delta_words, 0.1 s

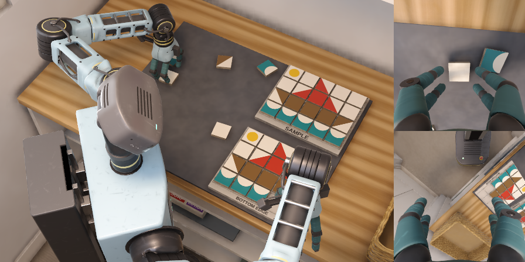R 167 1174 550, 0 100 0, -24 0 97, 112, tips 19 -66 131, 19 66 131, -19 66 131, -19 -66 131. L -145 1457 1201, 1 100 0, 46 0 89, 54, tips 18 35 131, 19 -35 131, -19 -35 131, -19 34 131. Base. Camera 1509, -3 83 55, 100 4 0

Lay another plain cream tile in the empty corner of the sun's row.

R right 0 L left 1 down 7 away 1 tipaway 0 open 1t500500500i500500500m500500500r500500500 B500500500
